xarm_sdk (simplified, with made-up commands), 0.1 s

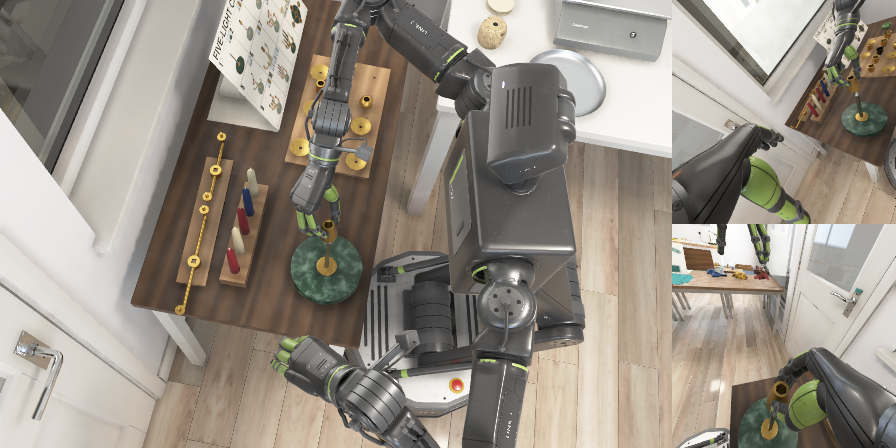R 347 9 264, -33 32 -89, 70 72 0, 21, tips 16 28 124, 24 63 125, 6 65 125, -10 43 56, -22 42 51. L 361 324 399, 0 0 -100, -77 64 0, 96, tips 15 12 123, 21 -106 124, 4 -106 125, -13 -107 122, -28 -104 102. Base. Camera 382 533 1448, -4 -41 -91, -100 -1 5
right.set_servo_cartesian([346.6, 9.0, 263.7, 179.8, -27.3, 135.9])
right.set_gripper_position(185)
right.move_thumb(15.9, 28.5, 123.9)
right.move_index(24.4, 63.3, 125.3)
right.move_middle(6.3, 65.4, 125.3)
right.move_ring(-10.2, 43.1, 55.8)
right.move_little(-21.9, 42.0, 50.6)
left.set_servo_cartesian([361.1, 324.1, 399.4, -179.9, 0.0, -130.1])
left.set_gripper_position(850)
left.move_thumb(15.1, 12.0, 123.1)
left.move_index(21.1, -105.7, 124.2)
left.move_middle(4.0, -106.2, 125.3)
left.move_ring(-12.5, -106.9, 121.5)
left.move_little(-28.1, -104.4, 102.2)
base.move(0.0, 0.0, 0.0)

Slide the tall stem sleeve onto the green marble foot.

right.set_servo_cartesian([343.3, 7.7, 258.7, 178.9, -26.2, 136.3])
right.set_gripper_position(54)
right.move_thumb(18.9, 52.4, 115.2)
right.move_index(22.0, 52.2, 121.5)
right.move_middle(5.5, 53.1, 120.2)
right.move_ring(-10.4, 42.6, 56.0)
right.move_little(-21.5, 41.9, 50.5)
left.set_servo_cartesian([360.9, 324.2, 399.5, -179.9, 0.0, -130.1])
